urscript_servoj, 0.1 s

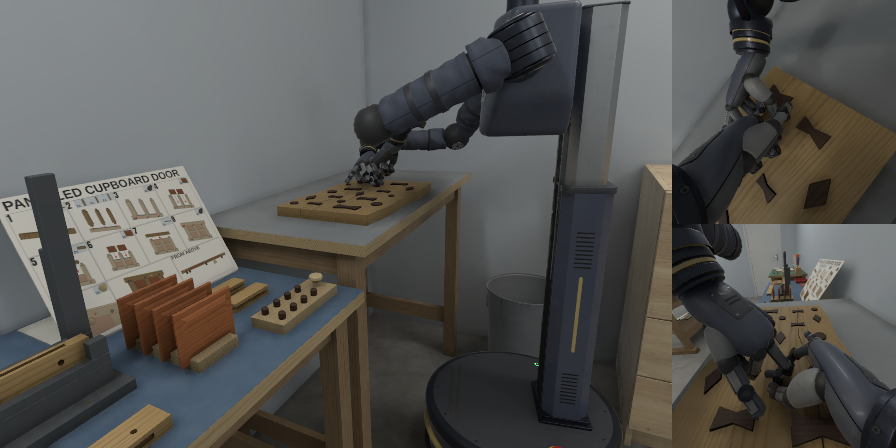R joints 28 40 -29 83 103 -84 -32, 451 -182 878, -52 40 -76, 51 85 10, 65, tips 25 33 124, 21 69 126, 4 158 97, -9 40 66, -21 39 60. L joints 65 -2 -90 97 42 -84 68, 394 -157 883, -17 11 -98, -85 49 20, 0, tips 65 -96 79, 20 -42 64, 5 -84 110, -10 -38 59, -24 -37 55. Torso joints 722. Base. Camera 150 1173 1133, 30 -91 -27, -95 -30 -5
servoj([0.4939, 0.7003, -0.5104, 1.4421, 1.8026, -1.4598, -0.5605]) # right
rq_move(83) # right
set_thumb([0.025, 0.033, 0.124]) # right
set_index([0.021, 0.069, 0.126]) # right
set_middle([0.004, 0.158, 0.097]) # right
set_ring([-0.009, 0.040, 0.066]) # right
set_little([-0.021, 0.039, 0.060]) # right
servoj([1.1368, -0.0293, -1.5689, 1.6853, 0.7310, -1.4707, 1.1823]) # left
rq_move(255) # left
set_thumb([0.065, -0.096, 0.079]) # left
set_index([0.020, -0.042, 0.064]) # left
set_middle([0.005, -0.084, 0.110]) # left
set_ring([-0.010, -0.038, 0.059]) # left
set_little([-0.024, -0.037, 0.055]) # left
set_torso([0.722])
set_base([0.000, 0.000, 0.0000])

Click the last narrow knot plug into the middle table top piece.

servoj([0.5023, 0.6993, -0.5102, 1.4319, 1.8048, -1.4668, -0.5626]) # right
set_index([0.021, 0.070, 0.126]) # right
servoj([1.1308, -0.0303, -1.5702, 1.6712, 0.7430, -1.4671, 1.1735]) # left
set_index([0.020, -0.041, 0.064]) # left
set_middle([0.005, -0.084, 0.111]) # left
set_base([0.000, 0.000, -0.0003])
